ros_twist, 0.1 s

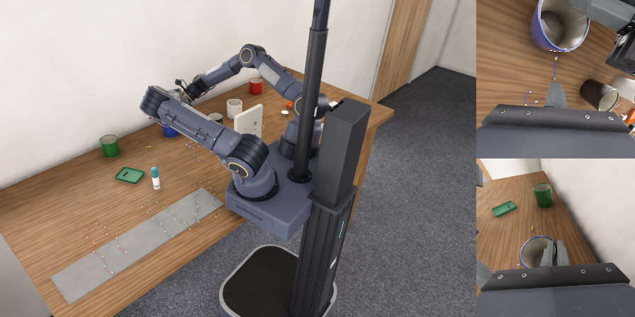R 698 -32 79, 30 80 -53, 94 -35 0, 6. L 559 -29 56, 9 -37 -92, 5 -93 37, 0. Base. Camera -504 991 1011, 48 -63 -61, -79 -61 1

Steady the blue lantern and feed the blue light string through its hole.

right_twist: {linear: {x: 0.000, y: 0.000, z: 0.000}, angular: {x: 0.00, y: 0.00, z: 0.00}}
right_gripper: {position: 0.006}
left_twist: {linear: {x: 0.020, y: -0.001, z: 0.001}, angular: {x: 0.00, y: 0.00, z: 0.00}}
left_gripper: {position: 0.000}
cmd_vel: {linear: {x: 0.000, y: 0.000}, angular: {z: 0.00}}
